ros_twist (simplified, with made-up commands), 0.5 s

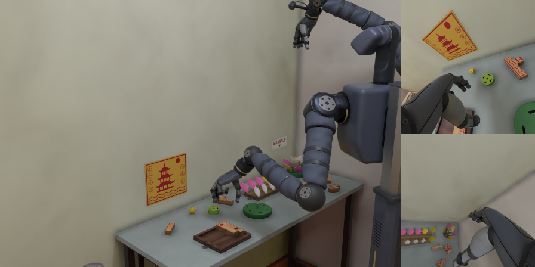R 450 141 1380, 0 0 -100, 100 0 0, 96, tips 15 -12 123, 21 106 124, 4 106 125, -13 107 122, -28 104 102. L 227 534 799, -1 0 -100, -44 -90 0, 67, tips 15 -6 125, 24 -88 125, 6 -87 125, -10 -41 65, -22 -39 59. Base. Camera -1357 952 1509, 95 -19 -26, -20 -98 -2

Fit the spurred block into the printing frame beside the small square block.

right_twist: {linear: {x: 0.000, y: 0.000, z: 0.000}, angular: {x: 0.00, y: 0.00, z: 0.00}}
right_gripper: {position: 0.096}
right_thumb: {thumb_x: 0.000, thumb_y: 0.000, thumb_z: 0.000}
right_index: {index_x: 0.000, index_y: 0.000, index_z: 0.000}
right_middle: {middle_x: 0.000, middle_y: 0.000, middle_z: 0.000}
right_ring: {ring_x: 0.000, ring_y: 0.000, ring_z: 0.000}
right_little: {little_x: 0.000, little_y: 0.000, little_z: 0.000}
left_twist: {linear: {x: 0.152, y: -0.020, z: -0.001}, angular: {x: 0.00, y: 0.00, z: -1.67}}
left_gripper: {position: 0.067}
left_thumb: {thumb_x: 0.000, thumb_y: 0.000, thumb_z: 0.000}
left_index: {index_x: 0.000, index_y: 0.000, index_z: 0.000}
left_middle: {middle_x: 0.000, middle_y: 0.000, middle_z: 0.000}
left_ring: {ring_x: 0.000, ring_y: 0.002, ring_z: 0.002}
left_little: {little_x: 0.000, little_y: 0.000, little_z: 0.000}
cmd_vel: {linear: {x: 0.000, y: 0.000}, angular: {z: 0.000}}
